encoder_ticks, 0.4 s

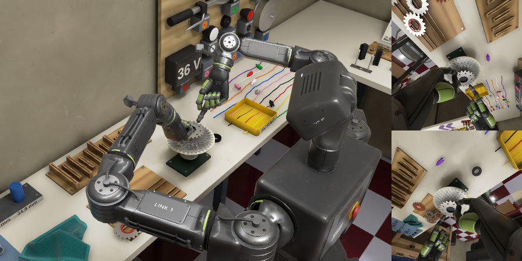R joints 95 53 -90 81 132 -85 115, 492 -173 207, -14 97 -21, -11 -23 -97, 0, tips 33 78 95, 29 111 121, 5 41 64, -10 37 59, -22 37 54. L joints 90 24 -82 93 107 -60 165, 481 -101 205, 9 -97 -21, 15 -20 97, 0, tips 33 -78 94, 29 -109 122, 5 -40 64, -10 -38 59, -22 -38 55. Torso joints 372. Base. Camera -211 768 1067, 47 -62 -63, -77 -64 5
3134,2649,1023,2974,3555,1084,3355,0,33,78,95,29,111,121,5,41,64,-10,37,59,-22,37,54,3070,2322,1113,3105,3267,1367,3923,0,33,-78,94,29,-109,122,5,-40,64,-10,-38,59,-22,-38,55,372,0,0,2048

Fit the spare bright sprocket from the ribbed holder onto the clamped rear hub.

3130,2649,1024,2974,3562,1088,3352,0,33,78,94,28,106,123,5,40,64,-10,37,60,-22,38,54,3067,2323,1115,3105,3266,1373,3918,0,33,-78,95,28,-104,124,5,-41,64,-10,-38,59,-22,-38,55,372,0,0,2048
